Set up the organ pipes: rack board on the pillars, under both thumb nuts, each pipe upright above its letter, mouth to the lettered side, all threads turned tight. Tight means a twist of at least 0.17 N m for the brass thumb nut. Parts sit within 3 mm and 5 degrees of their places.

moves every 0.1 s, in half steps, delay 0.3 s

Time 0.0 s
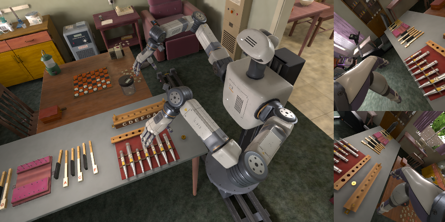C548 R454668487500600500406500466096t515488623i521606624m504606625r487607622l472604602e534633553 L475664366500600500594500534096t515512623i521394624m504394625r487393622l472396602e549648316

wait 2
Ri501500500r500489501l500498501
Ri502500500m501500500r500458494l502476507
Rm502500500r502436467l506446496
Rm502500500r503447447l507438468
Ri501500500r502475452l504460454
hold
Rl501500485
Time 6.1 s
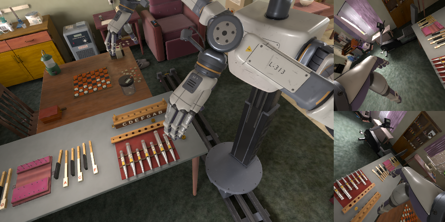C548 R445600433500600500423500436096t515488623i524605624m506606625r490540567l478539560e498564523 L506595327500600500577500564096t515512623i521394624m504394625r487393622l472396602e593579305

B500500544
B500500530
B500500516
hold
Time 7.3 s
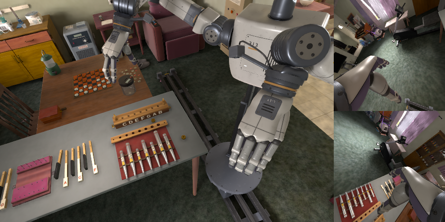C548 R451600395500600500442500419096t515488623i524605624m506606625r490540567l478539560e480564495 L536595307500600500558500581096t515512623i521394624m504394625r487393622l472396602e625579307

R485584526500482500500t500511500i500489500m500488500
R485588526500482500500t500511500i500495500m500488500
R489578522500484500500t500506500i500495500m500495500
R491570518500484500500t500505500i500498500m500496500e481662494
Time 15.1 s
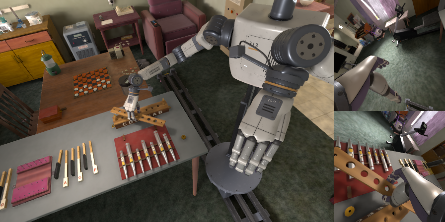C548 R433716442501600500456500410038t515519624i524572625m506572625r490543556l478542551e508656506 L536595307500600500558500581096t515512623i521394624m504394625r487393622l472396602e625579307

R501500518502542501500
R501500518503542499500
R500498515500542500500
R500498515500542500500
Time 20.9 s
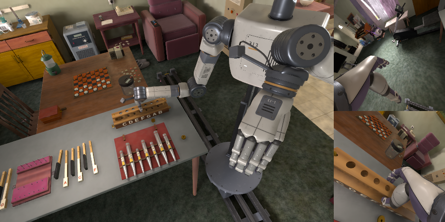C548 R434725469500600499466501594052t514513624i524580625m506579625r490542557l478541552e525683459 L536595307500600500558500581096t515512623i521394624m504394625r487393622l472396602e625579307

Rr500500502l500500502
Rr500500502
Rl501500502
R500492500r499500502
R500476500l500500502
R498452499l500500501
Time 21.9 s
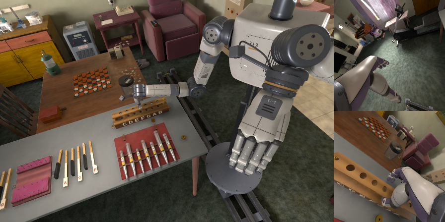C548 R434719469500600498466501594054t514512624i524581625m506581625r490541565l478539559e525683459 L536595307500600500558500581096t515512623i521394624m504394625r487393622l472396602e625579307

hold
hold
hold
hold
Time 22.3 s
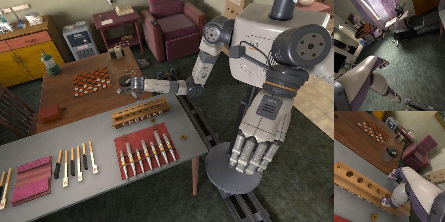C548 R434708469500600499466501594054t514512624i524581625m506581625r490540566l478539560e522682459 L536595307500600500558500581096t515512623i521394624m504394625r487393622l472396602e625579307

hold
B498497502
B494491507
B489484513
B485478518
B480472523
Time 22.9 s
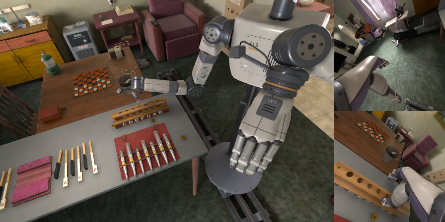C548 R434707468500600499465501594054t514512624i524581625m506581625r490540566l478539560e522682459 L536595307500600500558500581096t515512623i521394624m504394625r487393622l472396602e625579308

B475466528
B471462532
R499500502 B466458536
B462454539
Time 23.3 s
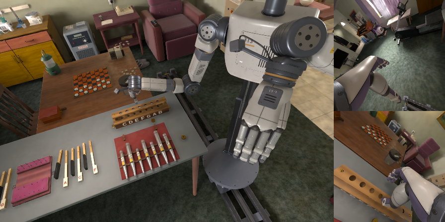C548 R428708470500600499460501592054t514512624i524581625m506581625r490540566l478539560e517682464 L539595315500600500553500585096t515512623i521394624m504394625r487393622l472396602e628579319

B458451542
B454451545
B449450547
B447450548
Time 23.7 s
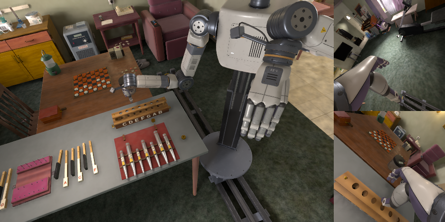C548 R419707474500600499451501587054t514512624i524581625m506581625r490540566l478539560e508682477 L546595331500600500544500590096t515512623i521394624m504394625r487393622l472396602e633579343

B444451548
B443454548
B441455548
B441458547
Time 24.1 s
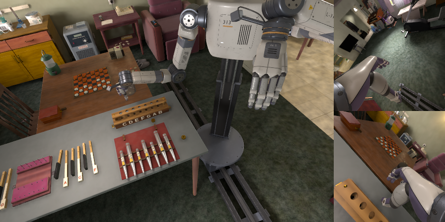C548 R409708479500600499439501579054t514512624i524581625m506581625r490540566l478539560e498682493 L555595355500600500531500595096t515512623i521394624m504394625r487393622l472396602e639579378

B442462545
B446467542
B449471539
B452475537
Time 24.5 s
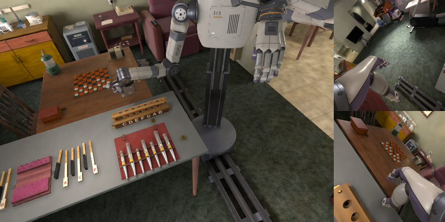C548 R403708484501600499429501570054t514512624i524581625m506581625r490540566l478539560e488682511 L564595382500600500518500598096t515512623i521394624m504394625r487393622l472396602e645579416

B457479532
B462483528
B468486523
B475490518
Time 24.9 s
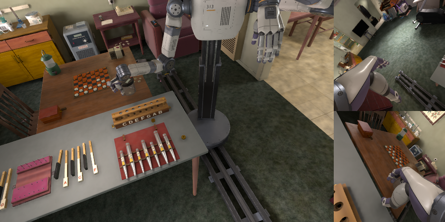C548 R401708489501600499421501562054t514512624i524581625m506581625r490540566l478539560e482682525 L572595405500600500507500600096t515512623i521394624m504394625r487393622l472396602e648579449

B483493513
B490496508
hold
hold
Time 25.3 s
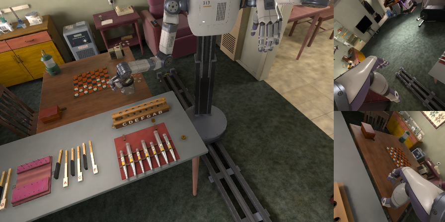C548 R400708492501600499418502557054t514512624i524581625m506581625r490540566l478539560e478682534 L577595419500600500501500600096t515512623i521394624m504394625r487393622l472396602e650579469

hold
hold
hold
hold
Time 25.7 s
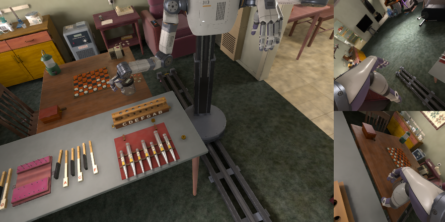C548 R400708492501600499417501556054t514512624i524581625m506581625r490540566l478539560e478682535 L578595420500600500500500600096t515512623i521394624m504394625r487393622l472396602e650579473

hold
hold
hold
R509502493500496500500t501505500i500495500m500495500
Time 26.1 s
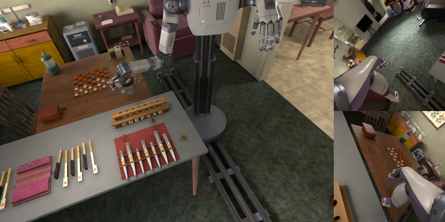C548 R400708492501600499417501556054t514512624i524581625m506581625r490540566l478539560e478682535 L578595420500600500500500600096t515512623i521394624m504394625r487393622l472396602e650579473

R520504487500488500500
R539506473500478500500t500505500i500495500
R554508461500470500500t500504500i500495500m501496500
R566510453500464500500t500504500m501496500
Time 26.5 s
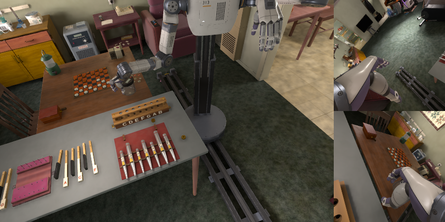C548 R402708491501600499416501555050t515514624i524579625m506579625r490540566l478539560e478682535 L578595420500600500500500600096t515512623i521394624m504394625r487393622l472396602e650579473

R572512449500462500500m500497500e528508526
R573512447499460502500t501510499i500495499m500496499r500500499l500500499e507504537
R572512449500460500500t500501500i500499500m500499500r500500501l501500500e482498545
R572512449498460499500t500510498i500495499m500495499r500500499l501500499e465494544
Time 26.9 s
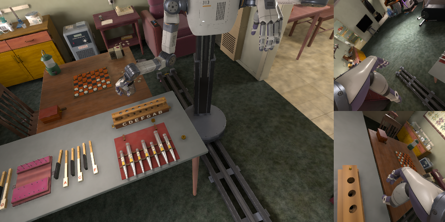C548 R412710483501600499407501536039t515519624i524573625m507574625r490540566l478539560e484683538 L578595420500600500500500600096t515512623i521394624m504394625r487393622l472396602e650579473

R572512449498460499500t499496501i500502501m500501501r500500501l500500501e460492536
R572512449500460500500e474494522
R573512447500460500500e491498507
R575514448501460498500e503500499
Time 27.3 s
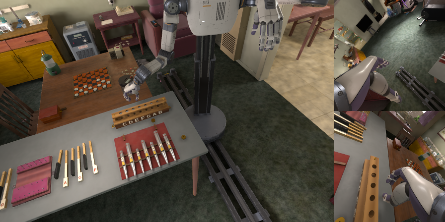C548 R427712473500600499400500509029t515526623i524570625m506570624r490540566l479539559e482683546 L578595420500600500500500600096t515512623i521394624m504394625r487393622l472396602e650579473

R572514449498460499500l501500500
R572514449498460499500
R572518449498460499500
R572520449500460500500
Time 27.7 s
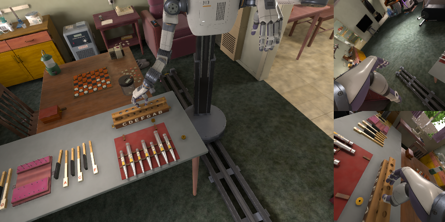C548 R442715462500600500402501481037t515521625i524572626m506572625r490540566l478539560e479683548 L578595420500600500500500600096t515512623i521394624m504394625r487393622l472396602e650579473

R570522449500460500500
R570524449500460500500
R570528450500460500500
R569528452498460499500e493498480
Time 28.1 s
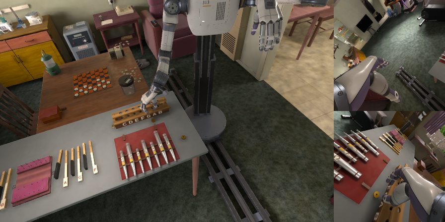C548 R454718453500600500409500458037t515521625i524572626m506572625r490540566l479539560e480683546 L578595420500600500500500600096t515512623i521394624m504394625r487393622l472396602e650579473

R569528452498460499500
R567528451500460500500
R570528450500460500500
R570528450500460500500
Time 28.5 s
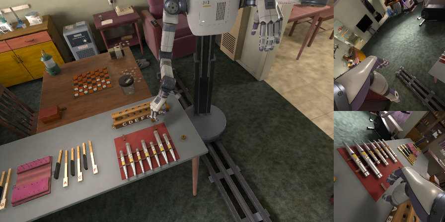C548 R470724442500600500427500432037t515521625i524572626m506572625r490540566l479539560e480683542 L578595420500600500500500600096t515512623i521394624m504394625r487393622l472396602e650579473

R570528450498460499500
R570528450498460499500
R569528452500462500500
R566526453500462500500
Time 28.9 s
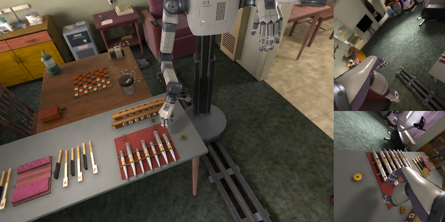C548 R482729433500600500445500416037t515521625i524572626m506572625r490540566l479539560e480683536 L578595420500600500500500600096t515512623i521394624m504394625r487393622l472396602e650579473

R560524457501466498500
R548518467499474497500
R530512478498482499500
R515506491
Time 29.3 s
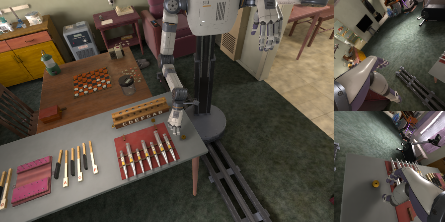C548 R497735422499600500473500404037t515521625i524572626m506572625r490540566l479539560e481681527 L578595420500600500500500600096t515512623i521394624m504394625r487393622l472396602e650579473

hold
hold
hold
hold
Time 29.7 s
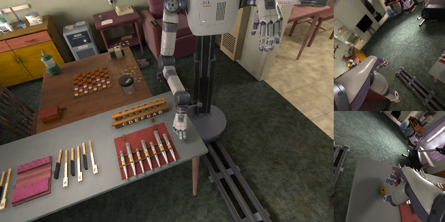C548 R503737418500600500483500401037t515521625i524572626m506572625r490540566l479539560e482680522 L578595420500600500500500600096t515512623i521394624m504394625r487393622l472396602e650579473

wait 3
R500508500
R500518500
R500532500
R500538500501500498500t500506500i500494500m500495500
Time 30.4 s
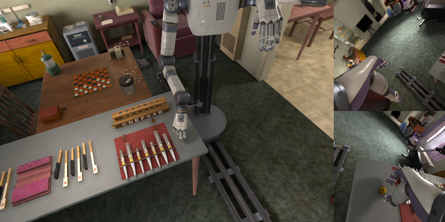C548 R503737418500600500483500401037t515521625i524572626m506572625r490540566l479539560e482680522 L578595420500600500500500600096t515512623i521394624m504394625r487393622l472396602e650579473

R500536500
R498526499t500506500i500494500m500495500
R498514499t500506500i500494500m500495500
Rt500505500m500495500
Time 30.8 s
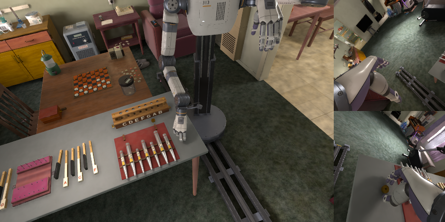C548 R503743418500600500483500401035t515521625i524571626m506572625r490540566l479539560e484680521 L578595420500600500500500600096t515512623i521394624m504394625r487393622l472396602e650579473

Rt501512497i499494498m500495498r500500499l500500499
Rt503526490i498488495m499489495r500500497l500500497
Rt504534485i498484493m499486493
R500502500t503529488i498485495m499487494r500500497
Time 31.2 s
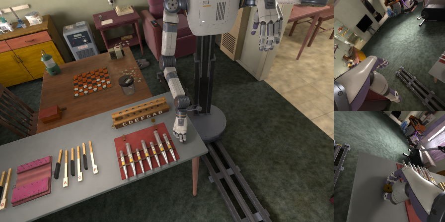C548 R503746418501600500483500401023t515527625i524564626m506565626r490540566l479539560e484680521 L578595421500600500500500600096t515512623i521394624m504394625r487393622l472396602e650579473

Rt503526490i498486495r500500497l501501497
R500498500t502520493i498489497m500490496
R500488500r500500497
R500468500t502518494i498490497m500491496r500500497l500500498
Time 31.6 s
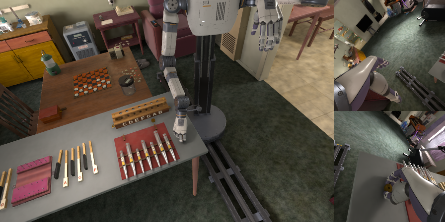C548 R502746418501600500483500401018t515531624i524563625m506565625r490540563l479539557e484680521 L578595420500600500500500600096t515512623i521394624m504394625r487393622l472396602e650579473

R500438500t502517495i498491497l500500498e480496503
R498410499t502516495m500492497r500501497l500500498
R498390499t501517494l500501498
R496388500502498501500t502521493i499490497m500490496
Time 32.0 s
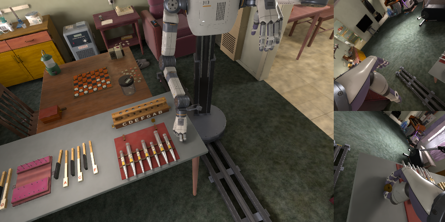C548 R503743418501600500483500401019t515530624i524563625m506565625r490540560l479540554e484680521 L578595420500600500500500600096t515512623i521394624m504394625r487393622l472396602e650579473

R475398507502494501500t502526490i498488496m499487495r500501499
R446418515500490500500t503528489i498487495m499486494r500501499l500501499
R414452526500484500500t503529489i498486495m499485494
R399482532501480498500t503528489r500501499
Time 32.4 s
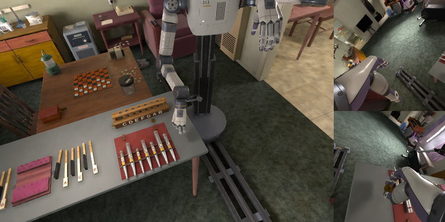C548 R502724419500600500483500401018t515530624i523562625m507565625r490541557l478541552e479679521 L578595420500600500500500600096t515512623i521394624m504394625r487393622l472396602e650579473

R389498535501478498500
R387500534500478500500t502526490i498487496m500486494r499502499
R387502534500478500500t501522493i498490497m500488496
R387502534500478500500t501515496i498493498m500491497
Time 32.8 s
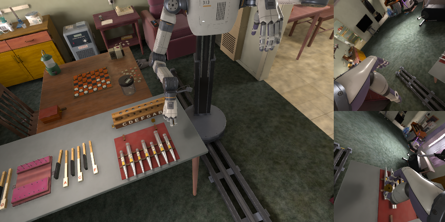C548 R488713423500600500493500400018t515531624i524562625m506565625r490542556l478542551e465675526 L578595420500600500500500600096t515512623i521394624m504394625r487393622l472396602e650579473

R389502535500478500500t501513496i498494498m499493497
R386502536500478500500t501512497i499495499m500494498
R388502537501478498500t501510498i499496499
R389500535501480498500t501511497m500493497
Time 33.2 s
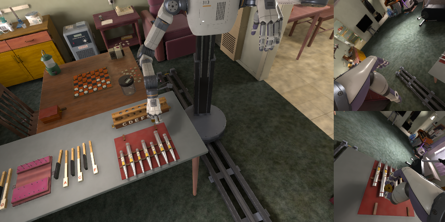C548 R466713430500600500509500400018t514530624i524562625m507565625r490543556l478542551e448667535 L578595420500600500500500600096t515512623i521394624m504394625r487393622l472396602e650579473

R389500535500480500500t501513496i499494498
R389502535500478500500t502514496m499492497
R389502535500478500500t501512497m500493498
R390502533500478500500t502517495i498493498m500491497
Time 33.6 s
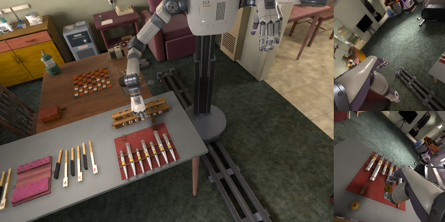C548 R443713437501600500523500403019t514529625i524562625m507565625r490543556l478542551e435655541 L577595420500600500500500600096t515512623i521394624m504394625r487393622l472396602e650579473

R391502536500478500500t502519494i498492497m500490496
R391502536500476500500t502516495i499493498m499491496
R394506533502478501500t502517495
R402510530501480503500t501513496i499495498m500493497
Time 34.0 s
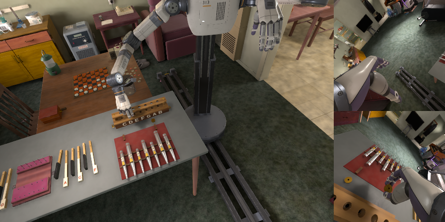C548 R424713444501600500535500406019t514529624i524562625m506565625r490543556l478542551e429649543 L578595420500600500500500600096t515512623i521394624m504394625r487393622l472396602e650579473

R428510523499484502500t501515496i498494498m500492497
R453508516500490500500t501513496m500493497
R477506508t502517495i499493498m500491497
Rt501515496m500492497
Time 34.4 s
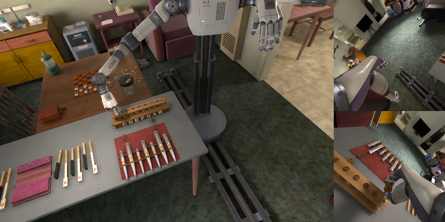C548 R400714451501600500550500414019t515530624i524562625m506564625r490543556l478542551e429646535 L578595420500600500500500600096t515512623i521394624m504394625r487393622l472396602e650579473

Rt501516495
hold
hold
hold
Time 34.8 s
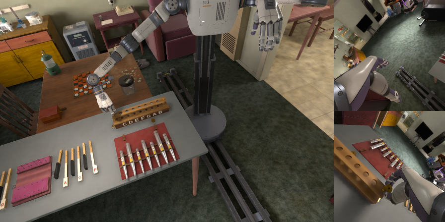C548 R393716453501600500554500416019t515530624i524562625m507565625r490543556l478542551e429645529 L578595420500600500500500600096t515512623i521394624m504394625r487393622l472396602e650579473

Rt502515496i499494498
hold
hold
R504508501499498502500
